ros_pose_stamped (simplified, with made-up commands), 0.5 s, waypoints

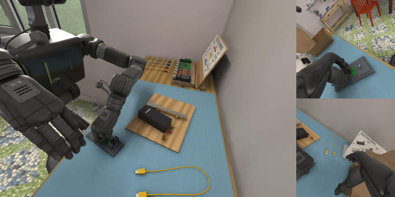R 475 -289 237, 0 0 -100, 100 0 0, 96, tips 15 -12 123, 21 106 124, 4 106 125, -13 107 122, -28 104 102. L 442 -140 29, -1 -1 -100, 12 99 -1, 9, tips 15 -34 124, 23 -57 126, 7 -59 125, -10 -43 56, -22 -41 51. Base. Camera 725 -391 495, -30 73 -61, 91 42 5
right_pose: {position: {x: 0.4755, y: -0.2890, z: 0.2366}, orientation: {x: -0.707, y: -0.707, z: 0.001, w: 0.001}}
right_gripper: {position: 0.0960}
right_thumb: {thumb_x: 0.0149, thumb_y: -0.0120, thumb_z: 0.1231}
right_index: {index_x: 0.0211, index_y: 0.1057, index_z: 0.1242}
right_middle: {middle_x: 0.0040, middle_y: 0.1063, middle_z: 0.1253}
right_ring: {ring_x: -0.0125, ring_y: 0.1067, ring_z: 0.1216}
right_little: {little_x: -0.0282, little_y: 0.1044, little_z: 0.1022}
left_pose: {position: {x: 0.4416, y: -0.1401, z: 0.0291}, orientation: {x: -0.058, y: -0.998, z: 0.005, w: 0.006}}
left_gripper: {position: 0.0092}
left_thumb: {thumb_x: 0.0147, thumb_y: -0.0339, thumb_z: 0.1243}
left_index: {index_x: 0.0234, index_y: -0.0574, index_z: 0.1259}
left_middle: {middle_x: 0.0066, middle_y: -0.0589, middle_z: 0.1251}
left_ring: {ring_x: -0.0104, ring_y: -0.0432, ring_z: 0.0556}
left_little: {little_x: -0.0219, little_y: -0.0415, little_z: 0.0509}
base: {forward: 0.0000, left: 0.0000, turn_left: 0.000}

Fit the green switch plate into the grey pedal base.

right_pose: {position: {x: 0.4755, y: -0.2890, z: 0.2365}, orientation: {x: -0.707, y: -0.707, z: 0.001, w: 0.001}}
left_pose: {position: {x: 0.4436, y: -0.1398, z: 0.0447}, orientation: {x: -0.049, y: -0.999, z: 0.004, w: 0.003}}
left_gripper: {position: 0.0159}
left_thumb: {thumb_x: 0.0148, thumb_y: -0.0300, thumb_z: 0.1245}
left_index: {index_x: 0.0226, index_y: -0.0609, index_z: 0.1260}
left_middle: {middle_x: 0.0067, middle_y: -0.0632, middle_z: 0.1253}
left_ring: {ring_x: -0.0101, ring_y: -0.0426, ring_z: 0.0557}
left_little: {little_x: -0.0213, little_y: -0.0410, little_z: 0.0518}
base: {forward: -0.0001, left: -0.0002, turn_left: 0.000}
